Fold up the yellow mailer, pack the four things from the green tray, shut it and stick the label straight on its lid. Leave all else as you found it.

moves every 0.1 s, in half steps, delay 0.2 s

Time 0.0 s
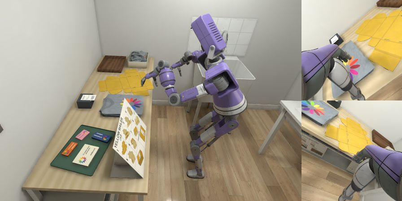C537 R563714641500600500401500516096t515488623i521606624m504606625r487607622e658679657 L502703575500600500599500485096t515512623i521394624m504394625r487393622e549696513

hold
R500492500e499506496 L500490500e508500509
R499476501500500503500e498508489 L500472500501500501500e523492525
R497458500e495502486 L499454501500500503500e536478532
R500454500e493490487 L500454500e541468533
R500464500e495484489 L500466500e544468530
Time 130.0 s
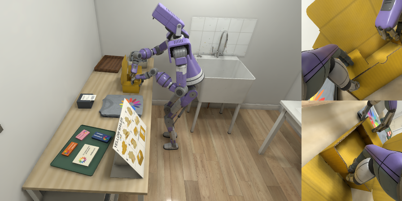C537 R458737668467593516501517401000t516537625i522552626m504550625r488546621e527689730 L472729619469595505594531486048t514481624i521421625m504415625r488416621e569714572

Lt501499500i500500501m500506500
L496502500498502494500t501499500i500499500m500504500
L490498499495508482500t501504501i500494501m500500501r500495501
L484494499494516472500t501504500i500495500m500501500r500494500
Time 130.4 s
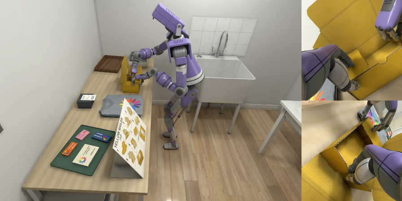C537 R458737668467593516501517401000t516537625i522552626m504550624r488546621e527689730 L472729619470595504594531485047t514483624i521424625m504418625r488425621e568714572

L482492497492520466500t500510500i500490500m500493501r500488500
L482492495492520466500t500503500i500498500m500497501r500496500
L482494495492522470500t500508500i500494500m500490501r500493500
L484496495493526478500t500502500i500498500m500493501r500498500
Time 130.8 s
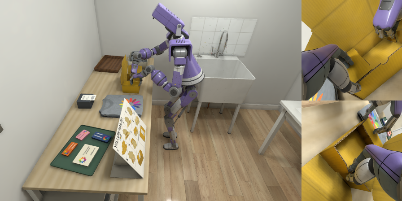C537 R458737668467593516501517401000t516537625i522552626m504550624r488546621e527689730 L470727618490599502596511473060t515491624i521415626m504417625r488415622e552714570

L486498493495532488500t500507500i500493500m500486501r500492500
L485498491496538494500t500502500i500497500m500490501r500497500
L485500491498540498500t500505500i500495500m500488500r500495500
L485502491498540498500t500502500i500498500r500499500
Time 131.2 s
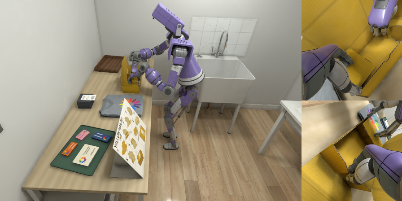C537 R458737668467593516501517401000t516537625i522552626m504550624r488546621e527689730 L467726617499600498588500453072t515496625i521410626m504409625r487409622e541712566

Rt499515495m500500499 L487504491498538498500m500495500
L486504493498538500500t500498500i500502500m500503501r500502500
L486504493500538506500t500498500m500505501
L484504493503536510500t500496500i500503500m500505500r500504500
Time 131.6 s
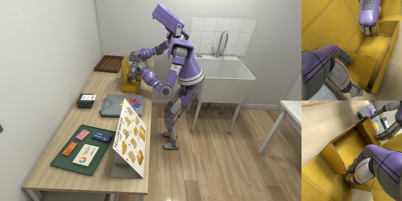C537 R458737668467593516501517401000t516537625i522552626m504550624r488546621e527689730 L464726615498600497572499431077t515498625i521408626m504404625r487408622e536708559

L484506493505534512500i500503500m500505500
L482508495507534514500t500496500i500503500m500505500r500504500
L482508495507536514500i500504500m500505500
L484508497509534514500t500496500i500504500m500505500r500503500
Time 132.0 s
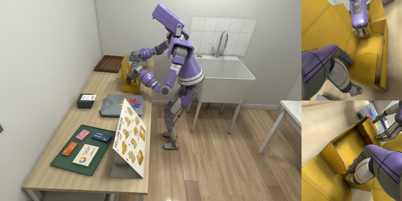C537 R458737668467593516501517401000t516537625i522552626m504550624r488546621e527689730 L461727614490599501552507415068t515494625i521412626m504410625r488412622e534705554

L486510497511532515500t500498500i500501500m500501500
L486512497513528517500t500488500i500506500m500503500r500502500
L488514497517526519500t501475497i499514499m500507499
L488516499521524519500t501474496i499515499m500508499r500502500
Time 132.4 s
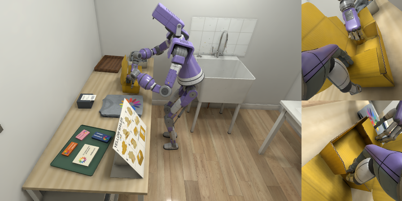C537 R458737668467593516501517401000t516537625i522552626m504550624r488546621e527689730 L457728614480597512529518406060t515489625i521415626m504414625r488415622e534703550

L490516499521522519500t500508500i500501500m500501500
L490518499523522521500t499517501m500498501r500502500
L490520501521522521500t499519501i501494500
L490524501515522517500t500504500i501499500m500502500r500503500
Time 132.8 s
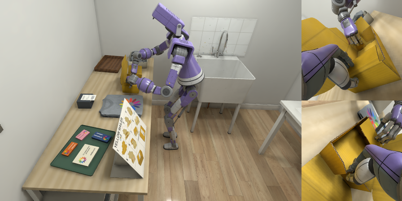C537 R458737668467593516501517401000t516537625i522552626m504550624r488546621e527689730 L455730614470590531510535407048t515483624i521420625m504419625r488417622e536704550

L490534501501520512500t500498500i501502500
L492542500488516507500t500495500i500499500m500503500r500503500
L496536502480508505500t500493500i499504500m500501500r500505500
L500528502478502503500t500493500
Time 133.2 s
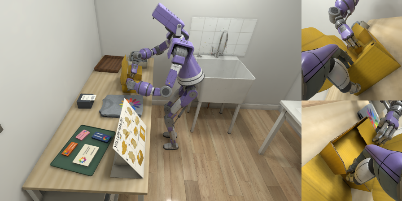C537 R458737668467593516501517401000t516537625i522552626m504550624r488546621e527689730 L453736614467586539493539408053t515487624i521418625m504420625r488420622e533704552

L500522500478500503500t500494500i500506500m500502500r500504500
L498520498480500503500t500495500i500506500m500503500r500503500
L496514498484498503500t500494499i500507499m500504499r500503500
L496512500486498501500t500493498i500508499m500505499r500504500
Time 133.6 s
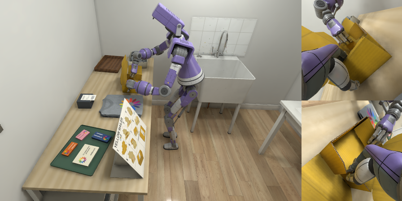C537 R458737668467593516501517401000t516537625i522552626m504550624r488546621e527689730 L452741614465590526491525404043t515479624i521421625m504422625r488425622e532703552

L494510500488500501500t501493498i500508499m500505499r500504500
L494508500490500501500t501493499i500507500m500505500
L496504498t501494499i500507500m500504500r500503500
Lt500493499i500507499m500504500r500503500
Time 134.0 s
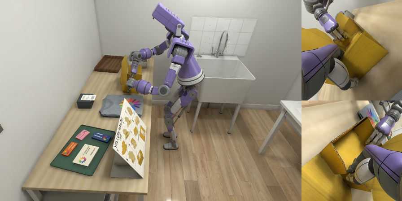C537 R458737668467593516501517401000t516537625i522552626m504550624r488546621e527689730 L451743613464591518492516402028t516471622i521428625m504428624r488429622e531703552

L500502498502500500500t500491499i500507499m500504500r500504500
Lt500490498i500507499m500504500
Lt501489497i500508498m500505499r500503500
L498502500t501488496i500509498m500505499r500504499
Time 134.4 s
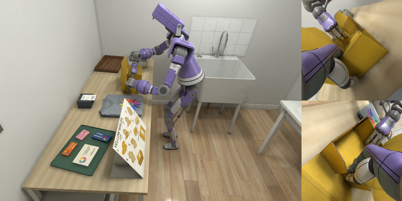C537 R458737667467593516501517401000t516537625i522552626m504550624r488546621e527689730 L451743613464591518492516402021t515468623i521432625m504432625r488433622e531703552

L498502498502500500500t501486496i500509498m500505499
Lt501485496i500509498r500504499
L500502498502500500500t502484495i499510498m500505499
Lt502482494i499511497m500506498
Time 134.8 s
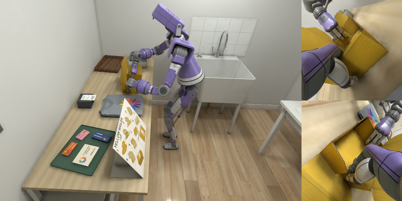C537 R458737668467593516501517401000t516537625i522552626m504550624r488546621e527689730 L451743613464591519492517402018t516467623i521434625m504434625r487434622e531703552

L498502500502500500500t502481493i499512497m500507498r500504499
L498502498t502480492i500512496
L498502498502500500500t502479492i500512496m500507498r501504499
Lt502478491i500512496r501504499
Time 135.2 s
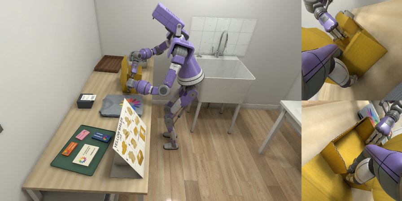C537 R458738668467593516501517401000t516537625i522552626m504550624r488546621e527689730 L451743612464591520492518402014t516465622i520437624m504436624r487436622e531703552

hold
L500502502t503477490i499512496m501507498r500504499
Lt503476490i499512496r500504499
Lt503475489i499512496m501507498r500504499
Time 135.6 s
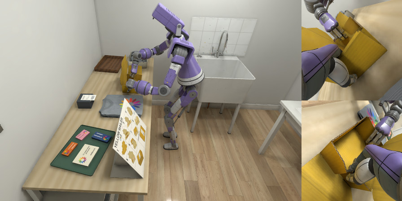C537 R458737667467593516501517401000t516537625i522552626m504550624r488546621e527689730 L451743612464591520492519402009t516463622i521440624m504438624r488437621e531703552

Lt503476489i500511496m500506498r500504499
Lt503475488i500513496m500507498r500505499
Lt503474487m500508497
Lt503472486i500514495
Lt504471485i499515494m500508497r501506498
Lt504470484i499515494
Lt504469483m500509496
Li500516493
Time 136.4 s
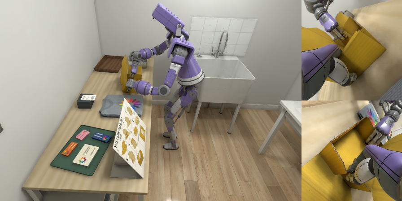C537 R458738668467593516501517401000t516537625i522552626m504550624r488546621e527689730 L451743612464591520491518402004t516460622i520443624m504441624r488439622e531703552

Lt505468482
hold
L500502502500498506500
L502502500501496520500
L502504500500494530500
L504506500498494534500
L504510500498494534500
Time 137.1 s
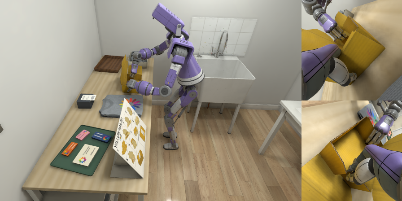C537 R458737668467593516501517401000t516537625i522552626m504550624r488546621e527689731 L451744612453586519491517402003t516460622i520443624m504441624r488439622e536704551

L504514500498494532500
L502522500497496526500
L502528498499498520500i499518492m501510495
hold
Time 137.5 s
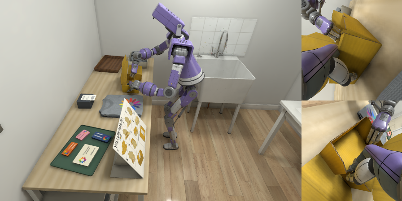C537 R459737668467593516501517401000t516537625i522552626m504550624r488546621e527689730 L451743612439578515493514401004t518461622i521443624m504441624r488439622e543706551

L502528498
Lt501483493i500509497m500505498r500503499
L502528498501504516500t501500500i501500500m499500500r500501500
Lt500501500i501499500m500499500r500499500
Lt500501500i500498500m500498500r500498500
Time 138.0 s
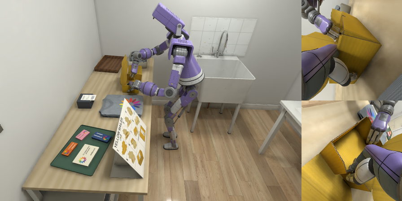C537 R459738668467593516501517401000t516537625i522552626m504550624r488546621e527689730 L451743612439578515494514401005t517461622i520443624m504441625r488438622e543706551

hold
hold
Lt500500499
Rt498515494i498490496m500499500
